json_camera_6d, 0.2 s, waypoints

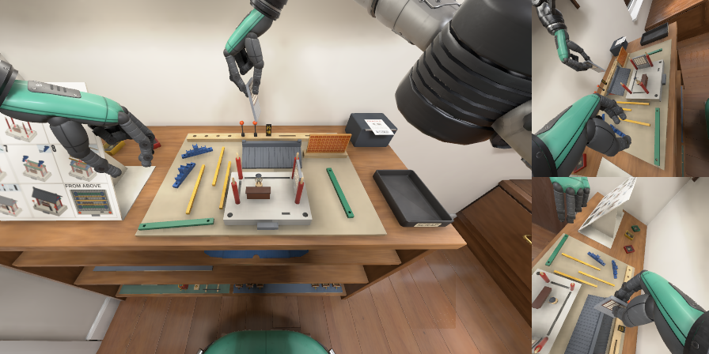R -35 -205 413, 18 73 66, -96 -2 28, 1, tips 15 37 124, 24 53 125, 7 54 125, -10 43 56, -22 42 51. L -230 -23 297, 0 68 74, -76 48 -44, 30, tips 15 -25 125, 24 -69 126, 6 -69 125, -10 -40 66, -21 -39 60. Base. Head 0 33. Camera 390, 0 -68 -73
{"right": {"position": [-0.035, -0.205, 0.413], "rotation": [-0.212, 0.681, -0.700, -0.961, -0.017, 0.275], "gripper": 0.001, "thumb": [0.015, 0.037, 0.124], "index": [0.024, 0.053, 0.125], "middle": [0.007, 0.054, 0.125], "ring": [-0.010, 0.043, 0.056], "little": [-0.022, 0.042, 0.051]}, "left": {"position": [-0.230, -0.023, 0.297], "rotation": [0.651, 0.557, -0.516, -0.759, 0.480, -0.440], "gripper": 0.030, "thumb": [0.015, -0.025, 0.125], "index": [0.024, -0.069, 0.126], "middle": [0.006, -0.069, 0.125], "ring": [-0.010, -0.040, 0.066], "little": [-0.021, -0.039, 0.060]}, "base": [0.000, 0.000, 0.000], "head": [0.000, 0.570]}

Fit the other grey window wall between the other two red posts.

{"right": {"position": [-0.057, -0.183, 0.386], "rotation": [-0.065, 0.693, -0.718, -0.976, 0.105, 0.190], "gripper": 0.000, "thumb": [0.017, 0.054, 0.118], "index": [0.022, 0.043, 0.122], "middle": [0.006, 0.047, 0.121], "ring": [-0.010, 0.043, 0.056], "little": [-0.021, 0.041, 0.051]}, "left": {"position": [-0.230, -0.023, 0.297], "rotation": [0.651, 0.557, -0.516, -0.759, 0.480, -0.439], "gripper": 0.030, "thumb": [0.015, -0.025, 0.125], "index": [0.024, -0.069, 0.126], "middle": [0.006, -0.069, 0.126], "ring": [-0.010, -0.040, 0.066], "little": [-0.021, -0.039, 0.060]}, "base": [0.000, 0.000, 0.000], "head": [-0.001, 0.569]}
